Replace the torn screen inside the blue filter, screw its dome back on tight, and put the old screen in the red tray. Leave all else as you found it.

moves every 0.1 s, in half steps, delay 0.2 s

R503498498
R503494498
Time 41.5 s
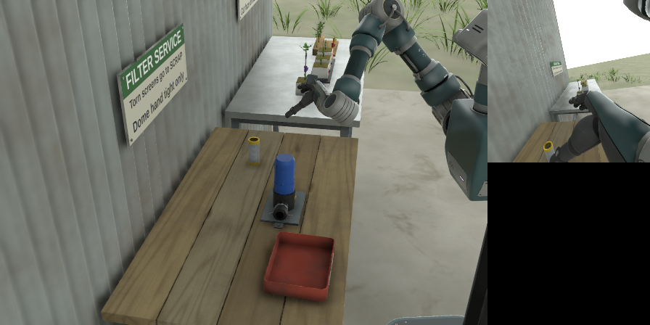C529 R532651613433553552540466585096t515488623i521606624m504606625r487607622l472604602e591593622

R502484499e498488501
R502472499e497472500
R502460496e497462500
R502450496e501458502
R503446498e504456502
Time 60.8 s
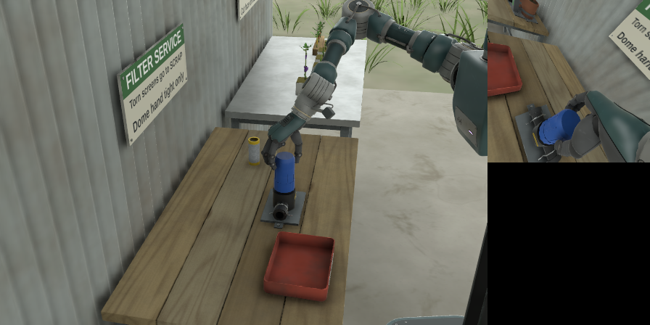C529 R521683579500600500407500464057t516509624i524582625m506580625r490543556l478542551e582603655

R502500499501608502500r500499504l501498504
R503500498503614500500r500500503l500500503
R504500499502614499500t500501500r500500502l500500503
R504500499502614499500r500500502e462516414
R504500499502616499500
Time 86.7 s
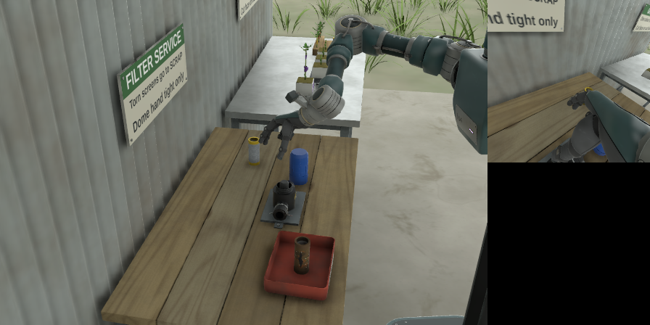C529 R513679598453586480460499592088t515495625i524598625m506598625r490541566l478539559e577616653

R481500619501526502500
R481504616501526502500
R482510610500524503500
R483516598498520501500e525506522
R488524577500516500500
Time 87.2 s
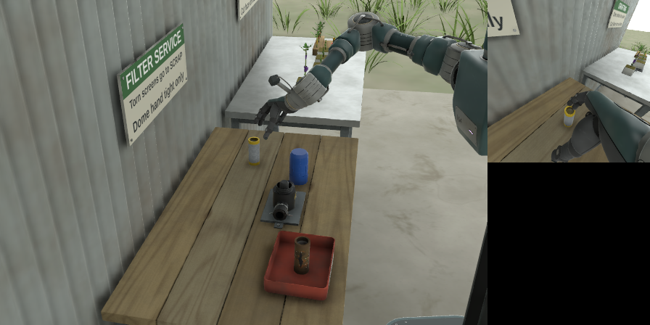C529 R508680628449585490480500598088t515495625i524598625m506598625r490541566l478539560e590617666

R494532553501512502500
R497532527501508502500
R499524508
R502514499
R503504498
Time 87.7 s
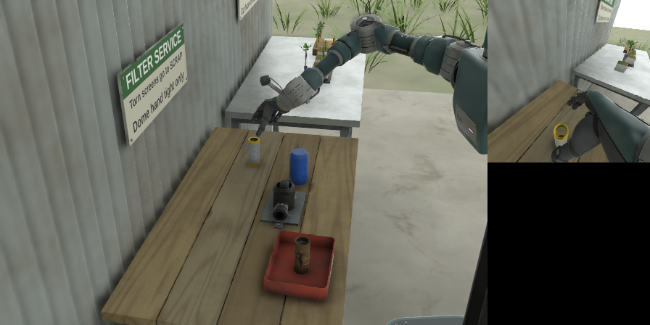C529 R504688648447585497494500600088t515495625i524598625m506598625r490541566l478539560e594620669

R503500498
hold
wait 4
R502496496
hold
hold
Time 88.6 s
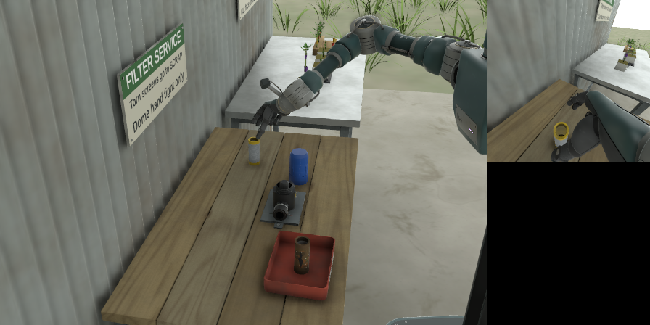C529 R504689648447585497494500600088t515495625i524598625m506598625r490541566l478539560e593620669

hold
R499514498t500505500i500493500m500494500
R496532498t500511500i500488500m500488500
R493548500t500511499i500487500m500487500
R493552500t500510499i500487500m500488500
R494542499t500511500i500487500m500488500
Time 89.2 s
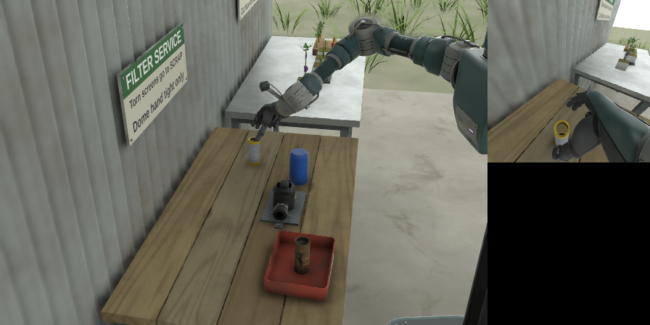C529 R504691647447585497494500600081t515498625i524594625m506595625r490541566l478539560e592622668

R497524500t500512500i500488500m500488500
R502510499t500511500i500488500m500488500
Rt500510500i500489500m500488500
Rt500509500i500495500m500495500
Rt500499500i500499500
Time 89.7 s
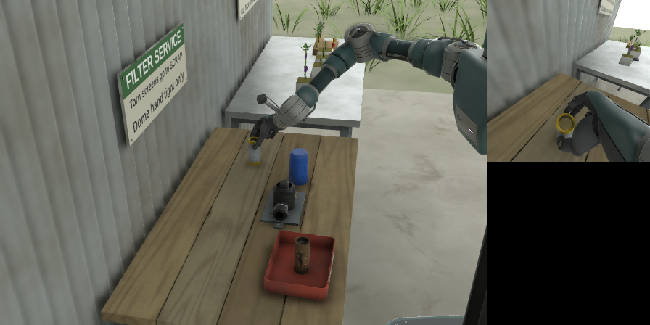C529 R502702648447585497494500600038t515518624i524571625m506572625r490541566l478539560e589626666

Rt501506499i499496499m500498499r500500499l501500499
Rt501514497i499492498m500493498r500500497l501500497
R502494499t502520495i498490497m500491497
R500474497r500500497l501500497
R500446497t502520495i498488497m499490497r500500497
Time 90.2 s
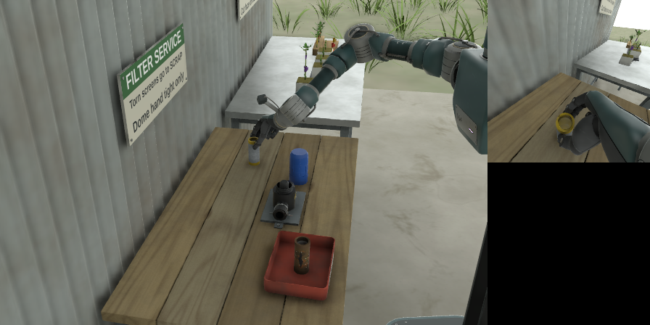C529 R502702648447585497494500600032t515521624i524568626m506567625r490541565l479539558e589626666

R504416495l500500498
R505394489500498500500r500500497l500500498e515454511
R511386468502494499500
R520394442502490499500t501520495i499488497r500501497l500501498
R529424409500484497500
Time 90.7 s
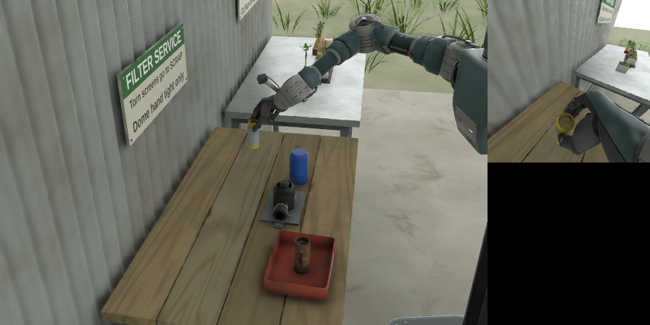C529 R502683646447585496493500600030t515521624i523567626m506566625r490540560l479539554e592619668

R536458387500480497500
R538484376502478499500r499501498l500501498
R539496375500478500500e462488463
R541500374499478498500
R539500375500478497500
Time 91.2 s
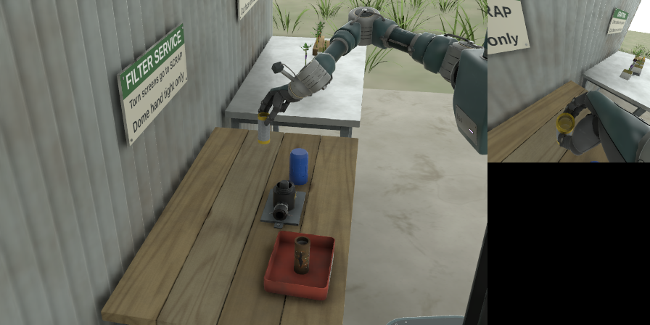C529 R510669618449586488476499597030t515521624i524567626m506566625r490542557l478541552e589612665

R538504380500478497500
R535508393499480498500
R528520414499484498500
R522532438500488500500
R512534465500494500500
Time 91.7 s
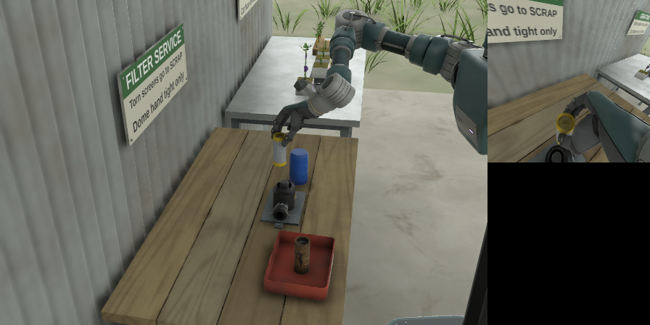C529 R520670587454586479458500591030t515521624i524567626m506566625r490542556l478541551e576611651

R507530485e491510487
R502516496
R502504499
hold
hold
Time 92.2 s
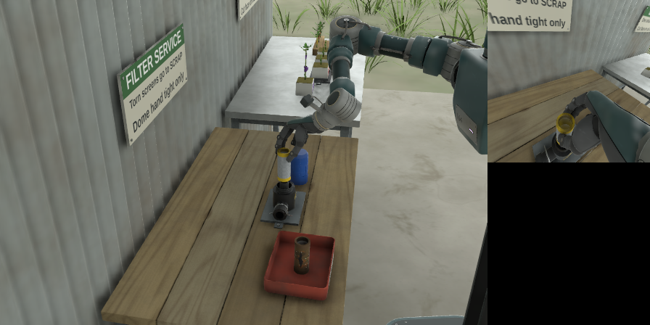C529 R522677580455586477455500589030t515521624i524567626m506566625r490542556l478541551e572614644

R503508498
R503518498
R503524498
R502522499
R502520499
R503520498
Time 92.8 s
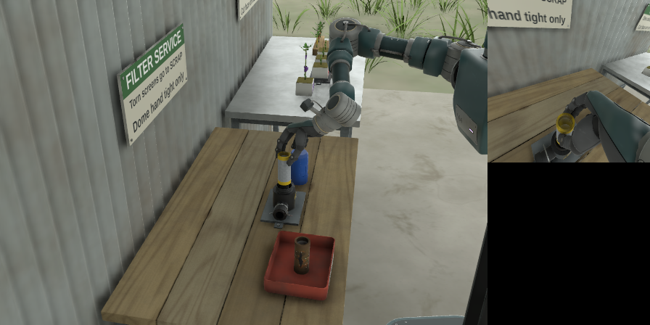C529 R522681580455587477455500589030t515521624i524567626m506566625r490542556l478541551e571616644

R503516498
R503512498
hold
hold
R500498497
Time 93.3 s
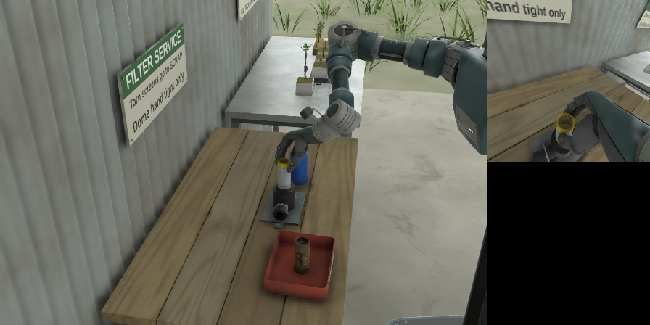C529 R522686580455586477455500589030t515521624i524567626m506566625r490542556l478541551e571618643

hold
Rt501515497i499491498m500493497r500501499
R503500498500498500500t500505499i500497499m500497499r500501500
R503500498500496500500t500499500i500501500m500501500r500499500
R502498499500496500500t500499500r500499500
R502496499t500499500i500502500m500502500
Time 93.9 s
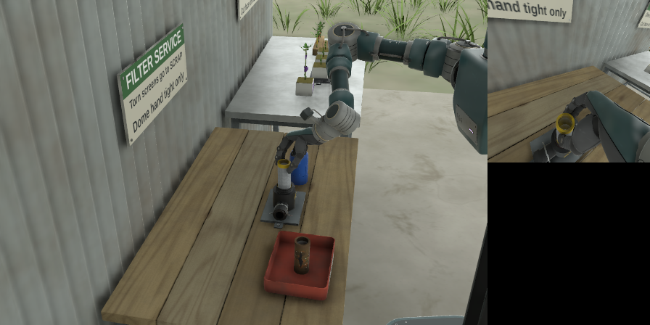C529 R522686580455586477454500589032t514520624i524567626m506567625r490543556l478541551e571619643

R502482499t500498500i500503500m500502500
R503464500t500495500i500507500m500507500r500500502l500499501
R505440507503498498500t501491500i500512500m500513500r500499504l500499503
R509426520508492494500t501487500i500515500m500516500
R520436552518472485500t501484500i500517500m500517500r500499506l501499505
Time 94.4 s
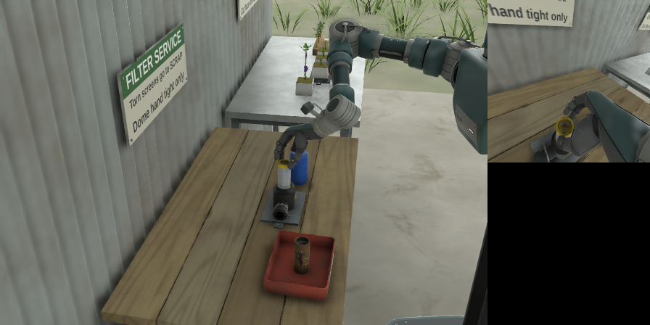C529 R522681581456587476453500588042t514516624i524574626m506573626r490541557l478541551e572616645

R529462587529454475500t500483500i499517500m500517500l501499504
R534484604531444471500t500483498i499515499m500517499r500500504l500500503
R535498602533444470500m500513499r500500502l500500502
R533516592531448471500t500495499i500506499r500500502l500500502
R528534575527454476500t500499500i500504499e569510549
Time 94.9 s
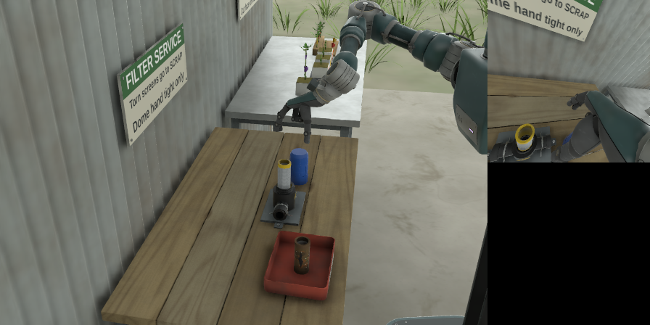C529 R529670601481597485424496565094t515491624i523600625m506600625r490540564l478540557e588607663

R520552549518468485500
R511558526510482490500
R504548509
R503534500
R503518498501500502500
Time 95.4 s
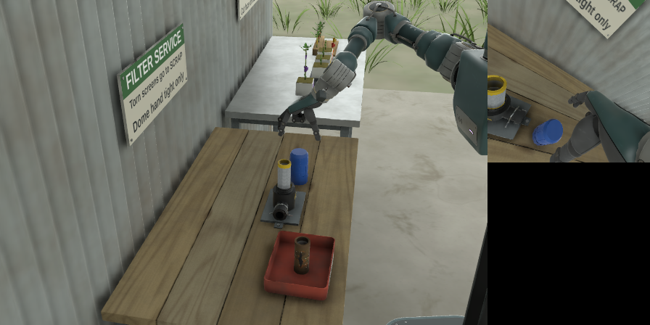C529 R535680617500600499408500540096t515489623i523605624m506605625r490540566l478539559e602610674

hold
hold
hold
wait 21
R502520499t500504501i500498501m500498500
R502540499t500510501i500490501m500492500
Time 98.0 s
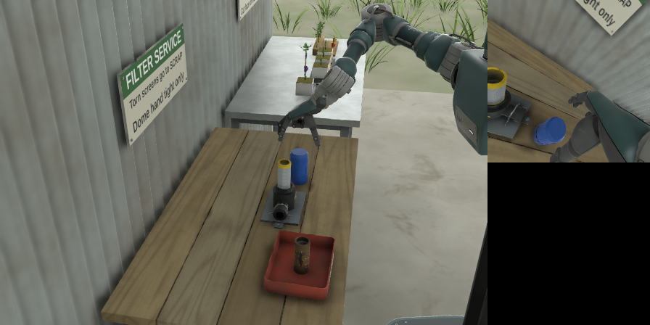C529 R535685617500600500408500539096t515489623i523605624m506605625r490540566l478539559e601612674

R502556499t500515501i500485501m500487500
R503562500500502500500t500513500i500488500m500487500
R503550500t500511500i500490500m500487501
R502530499t500512500i500489500m500488501e493508497
Rt500514500i500489500m500488500e496500498
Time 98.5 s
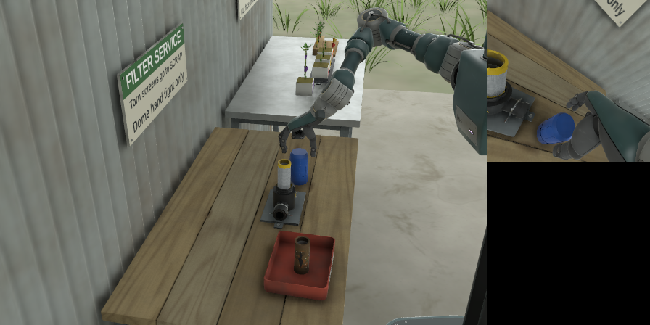C529 R535697617500600500408500539073t515503625i523590626m506592625r490540566l478539559e599616673

R502502499t500507500i500489500m500488500
Rt500505500i500498500m500498499
Rt501521496i499493498m500493497r500500498l501500498
Rt503537490i499487497m500487495r500500497
Rt503539489i499483497m500483495r500500497l501501497
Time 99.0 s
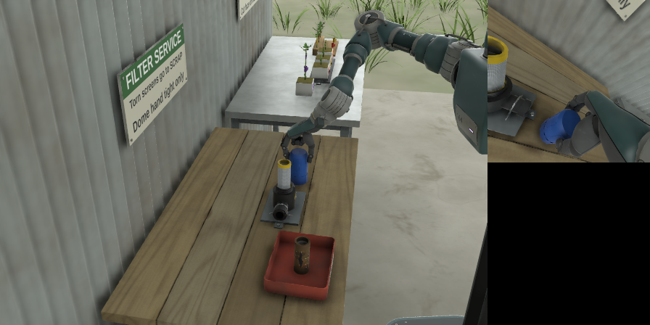C529 R535701617500600500408500540052t515512625i524579626m506579626r490540566l478539559e597617672

R503494498t503539488i498478496m500478494r500500497
R503476498i498477496r500500497l500500498
R500452497i498478496r500500497l500500498
R500426497t504540487r500500497l500500498
R503404498
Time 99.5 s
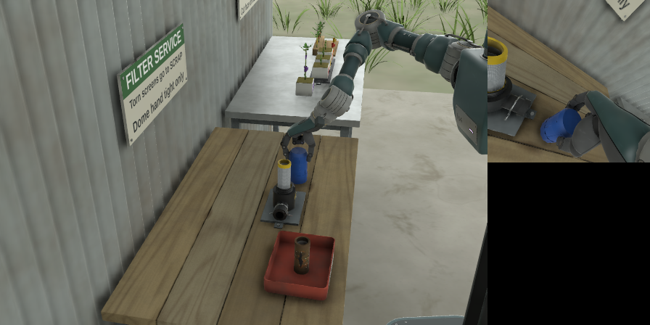C529 R535699618500600500408500540049t515515625i524579625m506579625r490540562l479540555e598617672

R502388499r500501497l500501498e526462509
R500380493500498500500e523456506
R495382479500488500500t504539488i497480496m499480495l500501498
R489390464500474500500
R481416438502456499500t504537489r500501499
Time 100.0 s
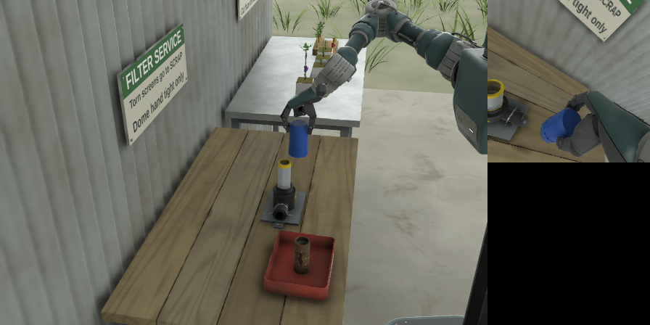C529 R535676617500600500408500540049t515515625i524579625m507579625r490541558l478541553e604607675

R473444416500440500500
R469472407500434500500i499481497m500481495r500502499
R470492409498434501500t502536489m500482495e462488470
R474502414498438501500
R478506423498444501500
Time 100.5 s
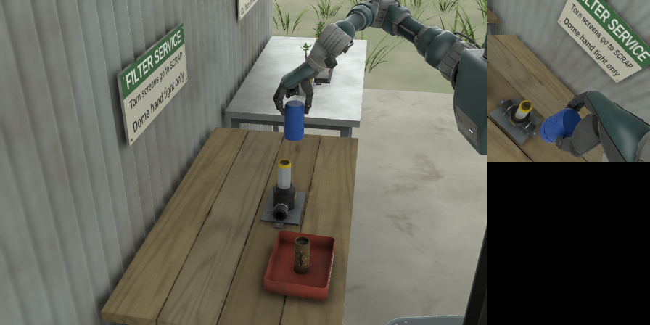C529 R529653600501600501400501497049t516515625i524579625m506579625r490542556l478541551e599600670

R481516435498454501500
R484522450498464501500
R493526469498478501500
R499524484498490501500
R501516494500496500500
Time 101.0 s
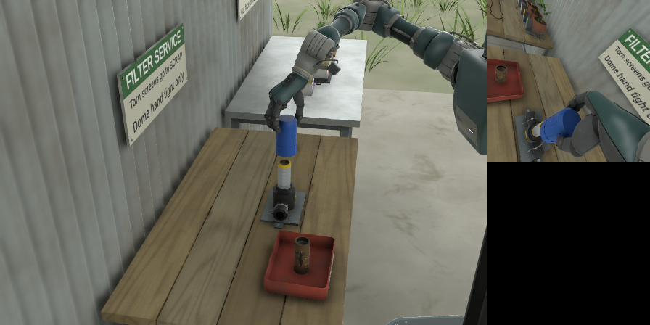C529 R522656581500600500413501451049t516515624i524579625m506579625r490543556l478541551e589600662

Rt502535490
R503500498
hold
R503502498
R502518499
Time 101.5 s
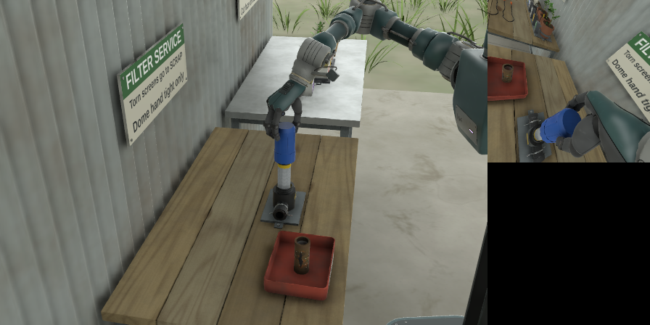C529 R522660579500600500416500446049t516515624i524579625m506579625r490543556l478541551e587602661

R502536499
R503546498e494516499
R503550498e494516499
R502546496e494516499
R502542496
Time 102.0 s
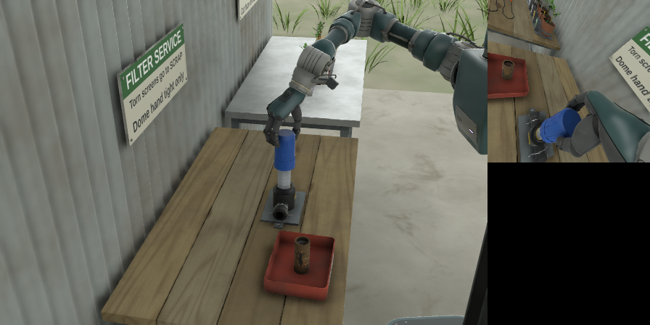C529 R522667579500600500416500446049t516515624i524579625m506579625r490543556l478541551e586604661

R503536498
R502532499
R503526498
R503520498
R503516498
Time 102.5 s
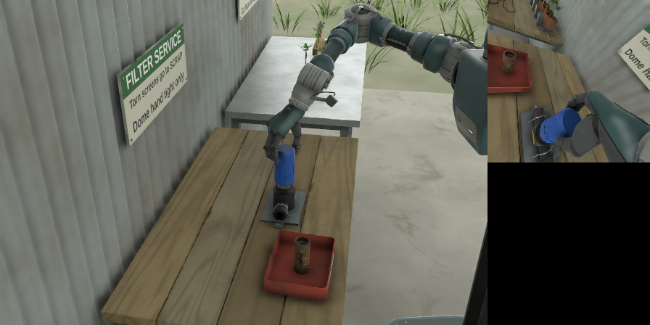C529 R522677579500600500416500446049t516515624i524579625m506579625r490543556l478541551e585609660

R502512499
hold
hold
R502502499500510500500
R502502499500522500500
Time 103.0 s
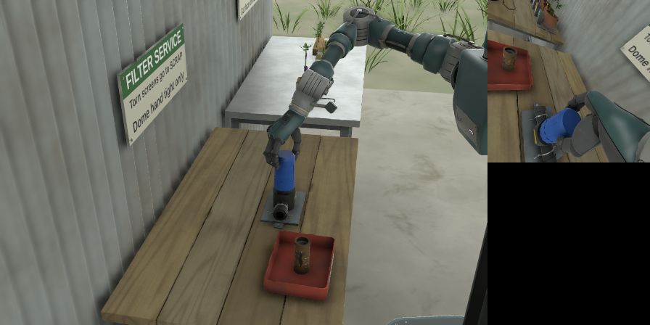C529 R522682579500600500416500446049t515515624i524579626m506579625r490543556l478541551e584611660

R503504498500536500500
R503504498500552500500
R502504499502572499500
R500504497502588499500e459498448
R500504497502602499500
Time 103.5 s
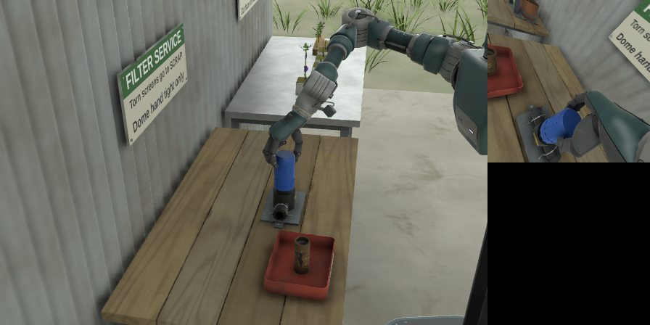C529 R522682579500600499405500470049t514515624i524578626m506579625r490543556l478541551e582612658

R500504497502614499500t505535491i497483497m500483496
R500504497502618499500
R502504499502618499500
R502504499502618499500e461502403
R503506498503618498500t506536490e471464396
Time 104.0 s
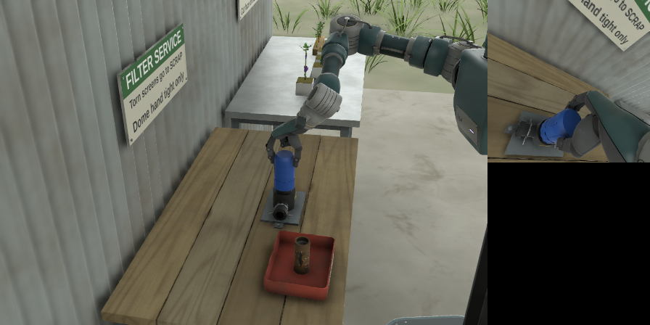C529 R521682579500600499420500560049t514514624i523578625m506579625r490543556l478541551e569613639

R503504498503620498500e480456399
R502504499502620499500t506537489i498482496m500482495e487480419
R500504497500618500500t505539488i498480496m499481495e489510442
R500504497500618500500t505540488
R500504497500618500500t505540487m500480494
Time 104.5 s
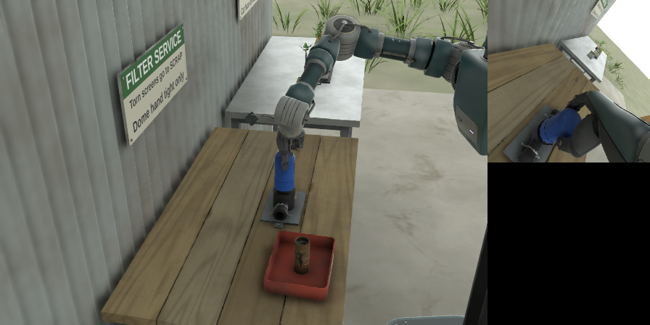C529 R521682579500600500518500598049t515515624i523579625m506579625r490543556l478541551e563607615

R500502497499618498500
R502502499499618498500e498530518
R502502499500620500500t505539488i498478495
R502500499500620500500
R500500500500618500500
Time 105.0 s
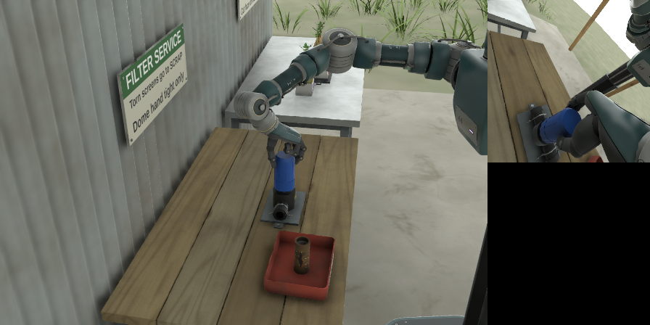C529 R521682579500600500592500540049t516516624i523579625m506579625r490543556l478541551e561615613

R502500499500618500500
R502498499500616500500t503538489i498479496
R502498499499594498500
R502498499497566500500t503538489i498480496m499481495
R502498499498536501500
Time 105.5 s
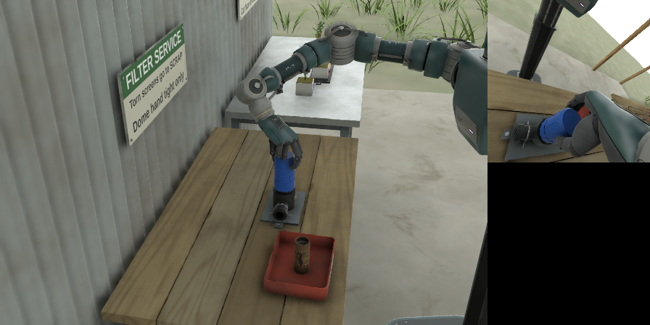C529 R521683579499600501570501429049t517515624i524579625m507579625r490543556l478541551e567616636

hold
Rt503537489
hold
Rt502528494i498485498m500486497
Rt500510499i499495500m500495499
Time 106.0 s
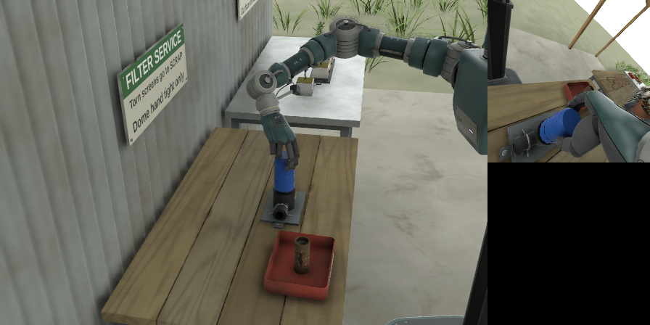C529 R521683579500600500545500411049t516515624i524579625m506579626r490543556l478541551e572615644

R502498496500498500500t500499500i500501500m500501500
R502498496500492500500t500499500i500501500m500501500
R502498496500486500500t500499500i500502500m500502500
R505500497500470500500t500499500i500502500m500502500
R507500495500454500500t499494500i500505500m500505500r500499501l500499501
R504500495500434500500t499491500i500506500m500506500r500499502l501498503
R503500498500414500500t499494500i500504500m500504500r500498506l501498505
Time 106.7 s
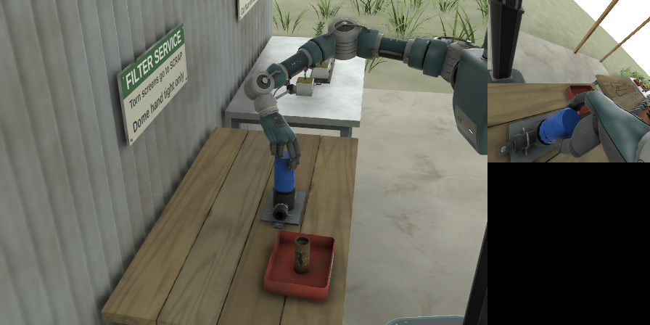C529 R521683579500600500556500417055t517512625i524582626m506582626r490543556l478541551e570615641

R504500499500398500500t499499500i500500499m500501500r500499504
R504498499501388502500t499502500i500499500
R504498499501382502500r500498503l500500502e481492418
R504498499501380502500r500498503
R503498500501382502500r500499503l500500502
